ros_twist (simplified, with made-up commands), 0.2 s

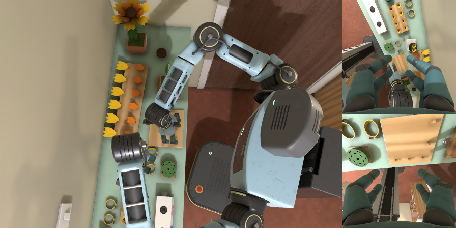R 369 -16 147, -24 -7 -97, 20 -98 2, 77, tips 19 -47 131, 19 47 131, -19 47 131, -19 -46 131. L 426 168 390, 0 0 -100, 100 -8 0, 29, tips 19 23 131, 19 -22 131, -19 -22 131, -19 22 131. Base. Camera 288 254 1284, 9 -28 -95, -94 -33 0

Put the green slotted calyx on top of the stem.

right_twist: {linear: {x: -0.049, y: 0.217, z: -0.123}, angular: {x: 0.20, y: -0.32, z: 1.29}}
right_gripper: {position: 0.078}
right_thumb: {thumb_x: 0.000, thumb_y: 0.000, thumb_z: 0.000}
right_index: {index_x: 0.000, index_y: 0.000, index_z: 0.000}
right_middle: {middle_x: 0.000, middle_y: 0.000, middle_z: 0.000}
right_ring: {ring_x: 0.000, ring_y: 0.000, ring_z: 0.000}
left_twist: {linear: {x: -0.001, y: 0.002, z: 0.000}, angular: {x: 0.00, y: 0.00, z: 0.00}}
left_gripper: {position: 0.029}
left_thumb: {thumb_x: 0.000, thumb_y: 0.000, thumb_z: 0.000}
left_index: {index_x: 0.000, index_y: 0.000, index_z: 0.000}
left_middle: {middle_x: 0.000, middle_y: 0.000, middle_z: 0.000}
left_ring: {ring_x: 0.000, ring_y: 0.000, ring_z: 0.000}
cmd_vel: {linear: {x: 0.000, y: 0.000}, angular: {z: 0.00}}
